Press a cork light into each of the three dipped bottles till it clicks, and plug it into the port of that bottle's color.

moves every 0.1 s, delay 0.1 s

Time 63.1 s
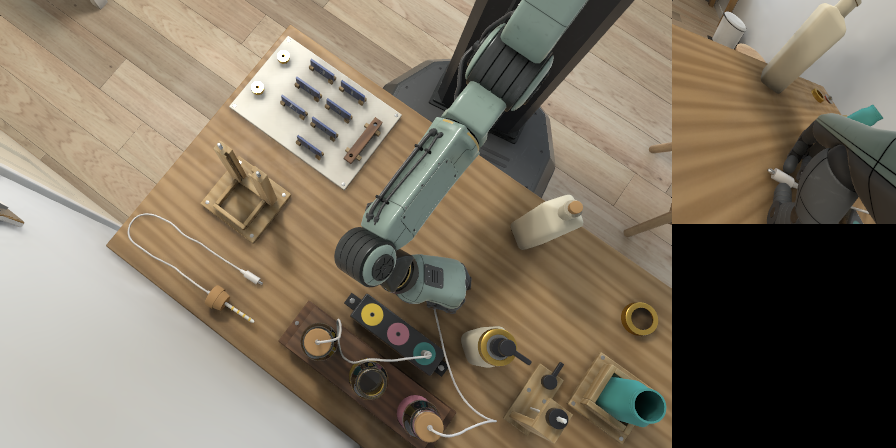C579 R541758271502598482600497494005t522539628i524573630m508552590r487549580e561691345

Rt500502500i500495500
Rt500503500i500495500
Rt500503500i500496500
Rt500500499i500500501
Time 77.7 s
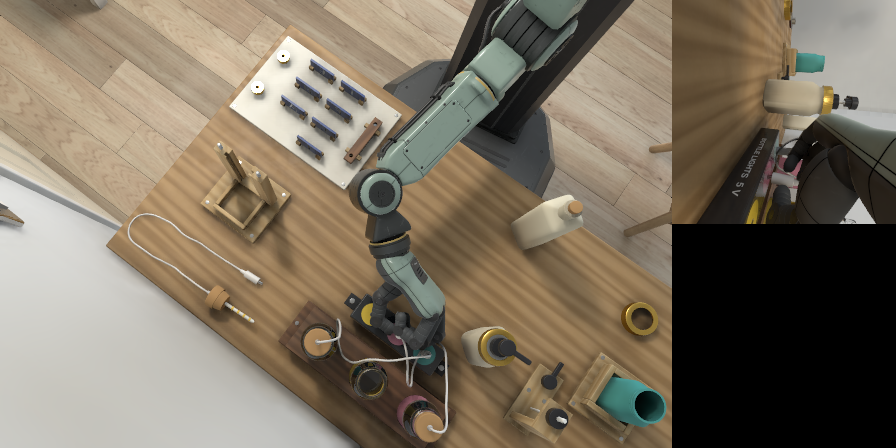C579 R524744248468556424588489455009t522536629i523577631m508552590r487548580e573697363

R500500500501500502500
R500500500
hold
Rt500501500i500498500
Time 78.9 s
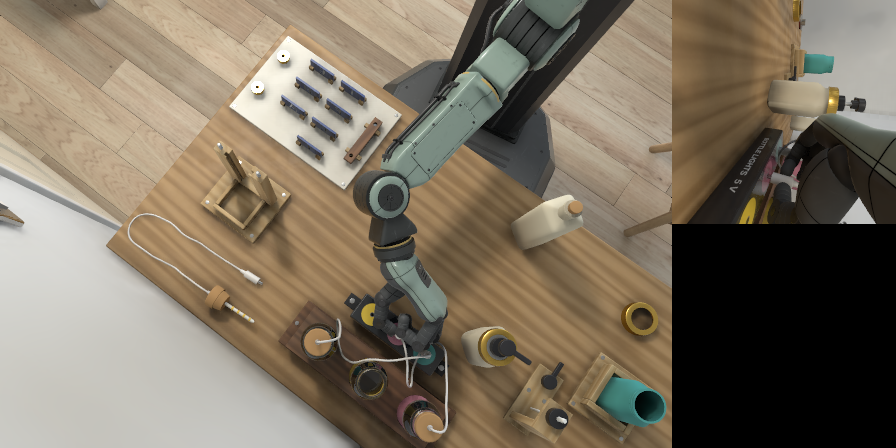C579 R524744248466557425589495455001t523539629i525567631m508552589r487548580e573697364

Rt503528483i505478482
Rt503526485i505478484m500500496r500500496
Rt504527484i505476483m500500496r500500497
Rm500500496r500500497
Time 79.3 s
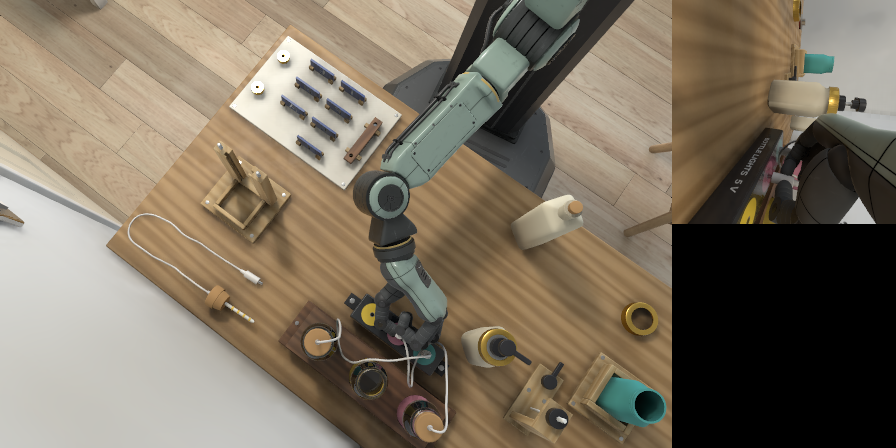C579 R524744248466557425589495455000t522542628i525566630m508552585r487548575e573697364

Rm500500496r500501497
Rm500500496r500501497
hold
R501502500498500502500m500500497r500501497
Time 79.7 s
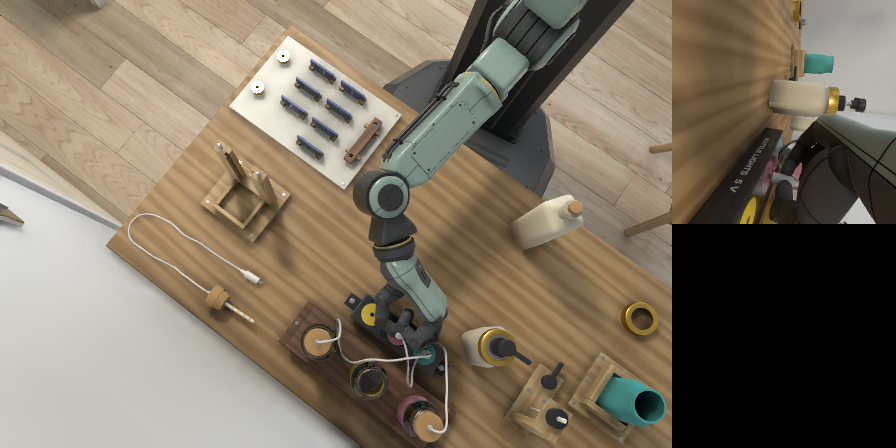C579 R524744248466557425589495455000t522542628i525567630m508552579r487549571e573697364

R501504500496500503500
R501507500496500502500m500501498r500501498
R500509500497500500500r500501498
R500509500497500498500
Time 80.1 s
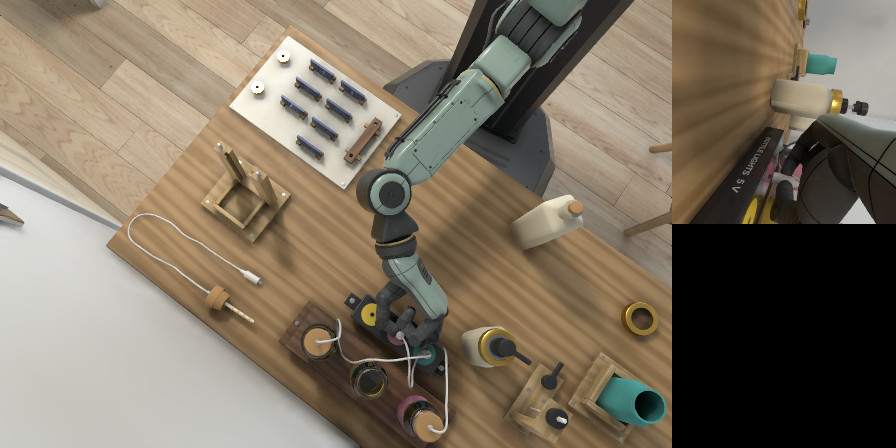C579 R525744248464552422589494455000t521543628i525567630m508553576r487551568e574697365

R499510501498500498500
R499511501498500497500
R500512500499500497500
R499512500499500497500
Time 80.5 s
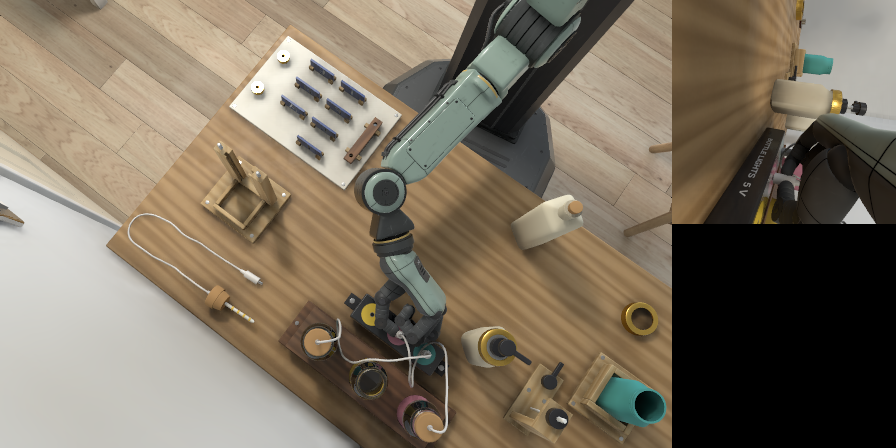C579 R525746248466550421589490455000t520543628i525567630m508553576r486551567e574697364

R500511500499500498500
R500508500500500501500
R500505499501500503500
R500502499502500503500
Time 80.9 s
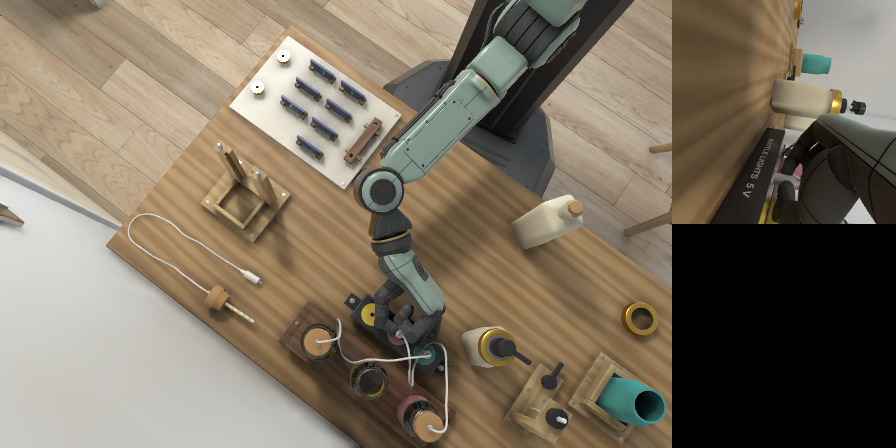C579 R524746248466550420589489455000t520543627i525567630m508553576r486551567e574697364

R500500499502500503500
R500500499
R500500500
hold
hold
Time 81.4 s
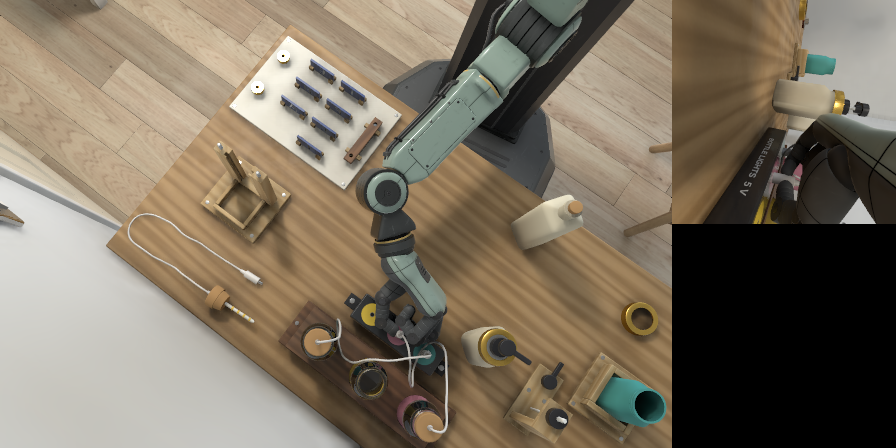C579 R525746248465550421589492455000t521543628i525566630m508553576r486551567e574697365

Rt503514493i503486493
Rt499500500i500499500
Rt500499500i500501500
hold
Rt500500499
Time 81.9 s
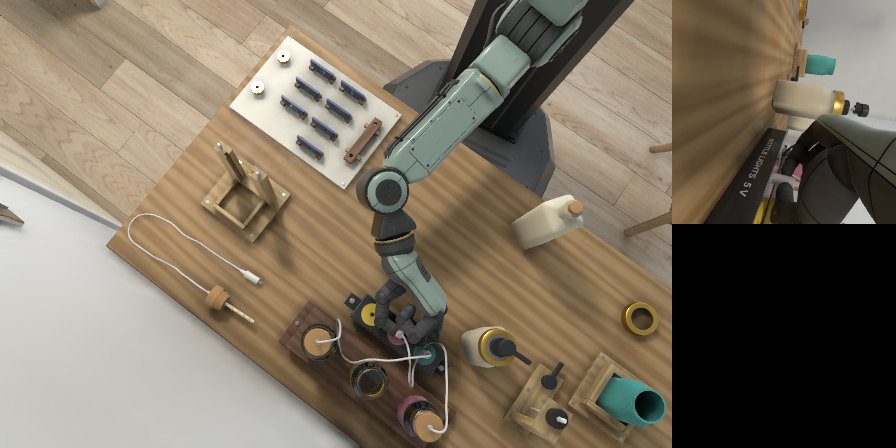C579 R525745248464550421589492455001t520540628i525568630m508553576r486551567e574697365

Rt500499500i500500499
Rt500495500i499504500m500500501r500500501
Rt502491501i499511500m500499506r500498506
Rt502492500i499512500m500500507r500497508
Rt501497500i499506500m500500507r500498508
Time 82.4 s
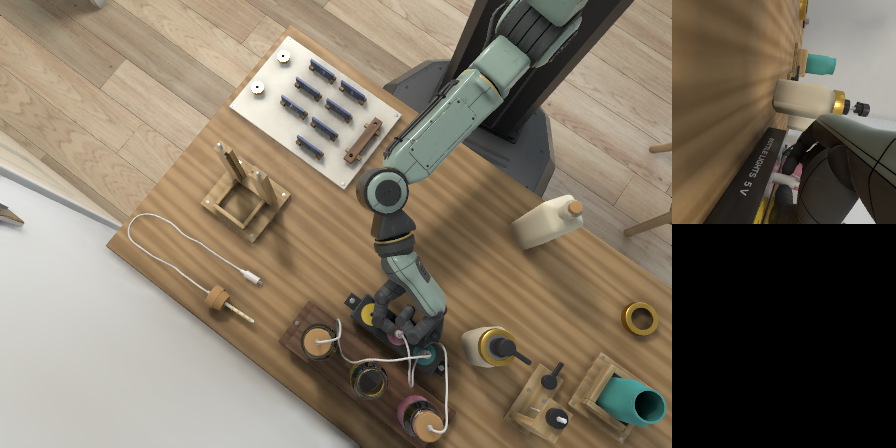C579 R525746248464550421589493455008t521536628i524573630m508553578r487550569e574697365

Rt500501500m500500507r500500506
Rm500500506r500500504
hold
hold
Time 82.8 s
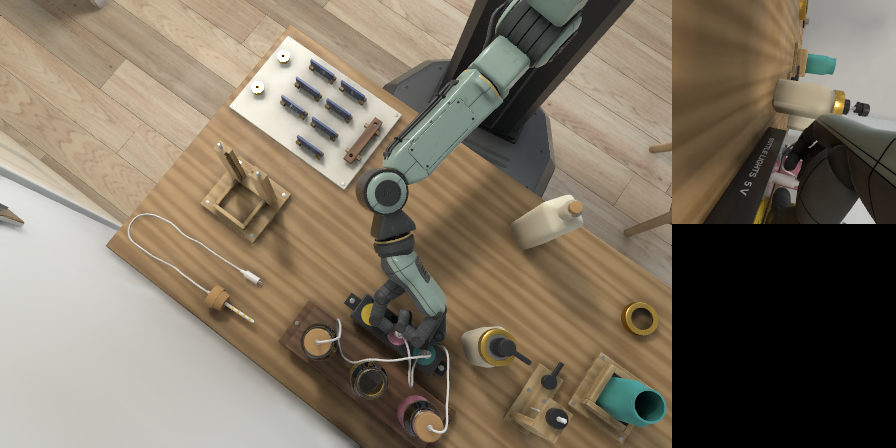C579 R524746248464550421589493455013t522533629i523579630m508553588r487548579e574697365

Rr500500501
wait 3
R501498502
R503494506
R506488512
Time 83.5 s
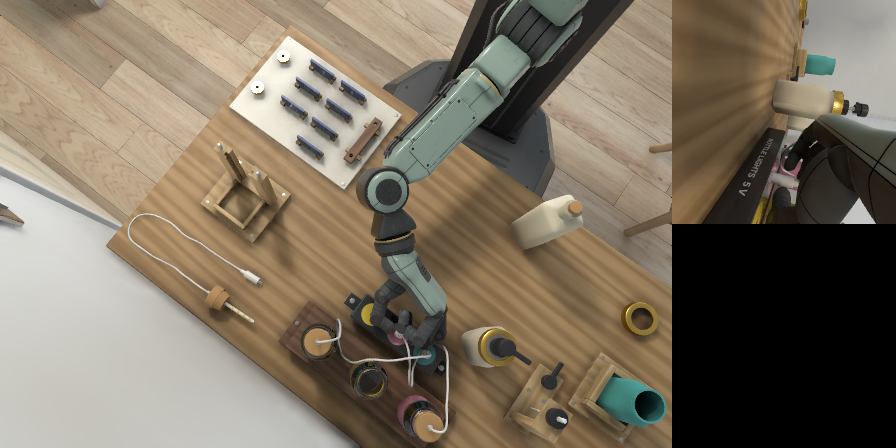C579 R525745249464550421589493455013t522534629i523579630m508553589r487548580e575697365

R509482518
R509481519
R508484516
R506490510
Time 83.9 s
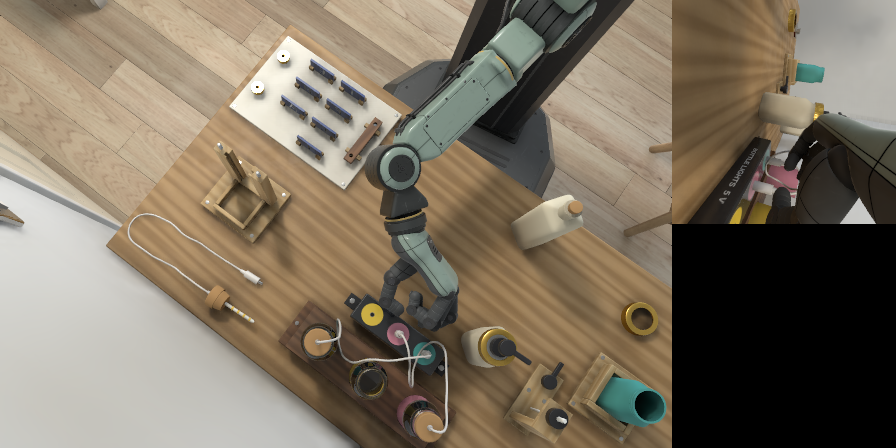C579 R529737256464550421589493455013t522534629i523579630m508553589r487548580e581697371

R502496504
hold
hold
R500500500
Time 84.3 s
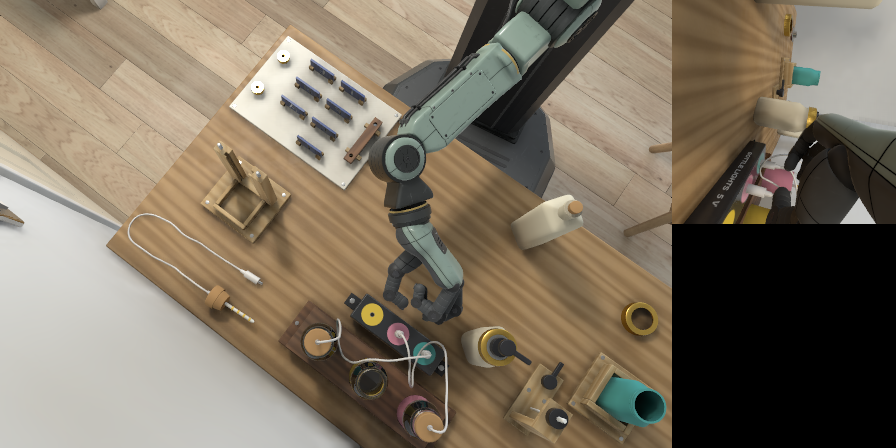C579 R530736258464550421589493455013t522534629i523579630m508553589r487548580e583697374

Rt501500502i500501503
Rt501492510i498510512
Rt501477519i497527519
Rt499464517i497536514
Rt500464508i499531505
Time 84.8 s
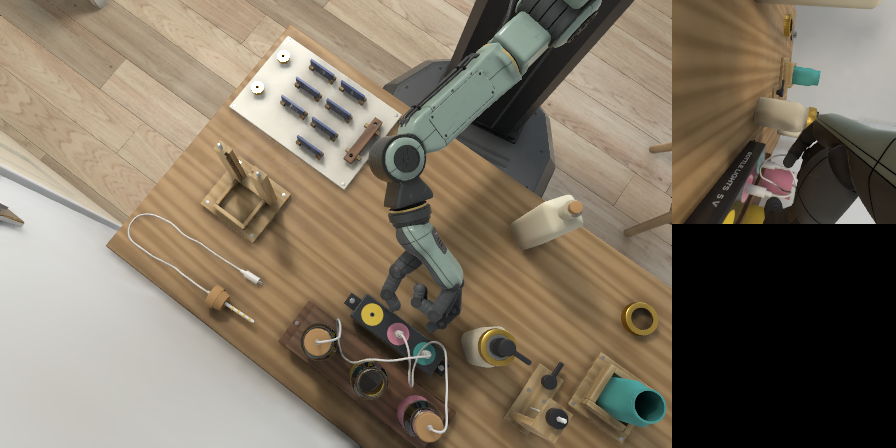C579 R530736258464550421589493455039t523518644i520600648m508553589r487548580e583697374

Rt497476500i500515500
Ri500507499
hold
hold
R500494507500502498500t500506501i500499500
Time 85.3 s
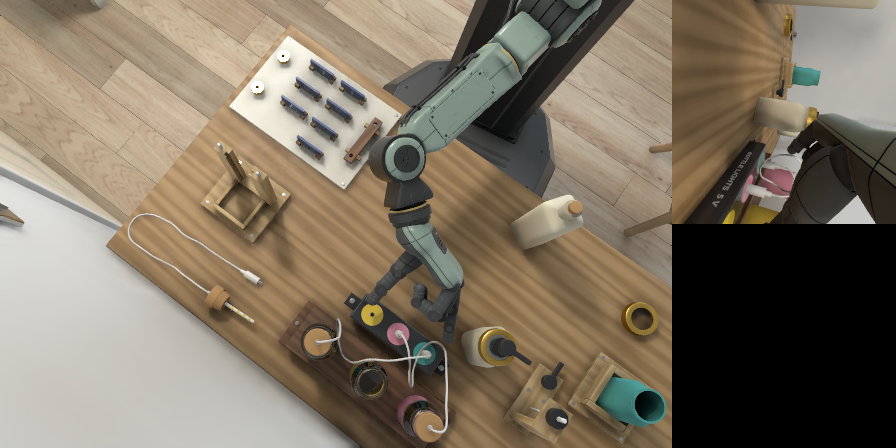C579 R530736258464550421589493455082t520487648i520624649m508553589r487548580e583697374

R499489514501504495500t500510501i500496501
R492490521502506491500t500512501i500493501
R482494525503509488500t500511500i500491501
R471497522504511486500t500511500i500490500
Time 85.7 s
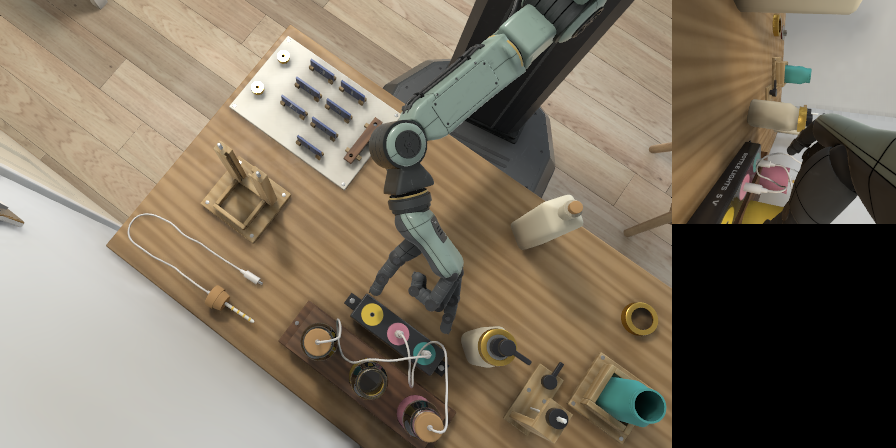C579 R527732265464555425584485448068t520499649i520618650m508553589r487548580e586697376

R464499516504511486500t500511500i500490500
R461499511504511486500t500506500i500490500
R461498508505512485500t500506500i500490500
R461495506505512486500i500494500
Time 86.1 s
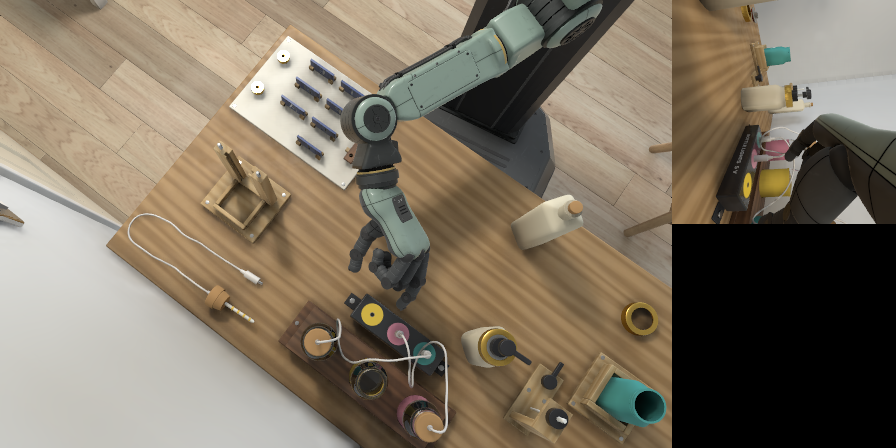C579 R514732272466566433572472436051t520510649i520607650m508553589r487548580e582697373

R462493505505512487500t500499500i500499500
R463492504505512487500t500508500i501491500m500500499r500500499
R464491503505512487500t500501500i500498500m499500500r500501500
R465490503505512487500t500506500i500494500
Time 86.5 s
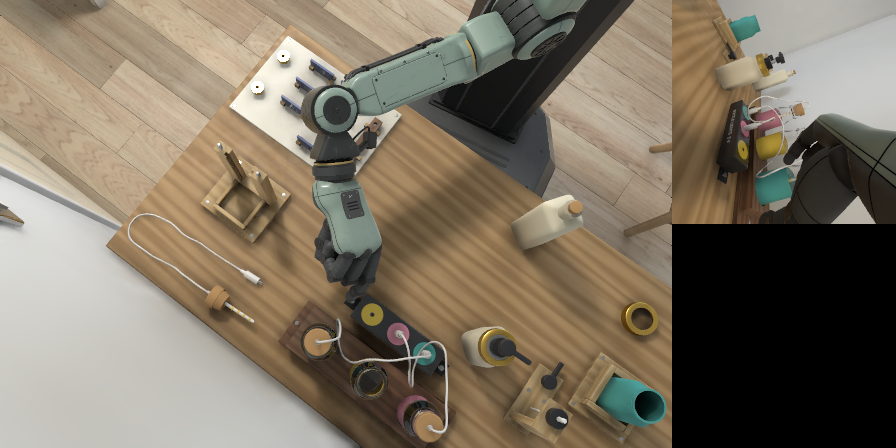C579 R495729276471578445549463421041t520515649i520597650m508553589r487548579e568696366

R465490503505513487500t499498500i499503500r500500501
R467489502505513487500m500500501
R468489502505513487500t500497500
R468489502505512487500
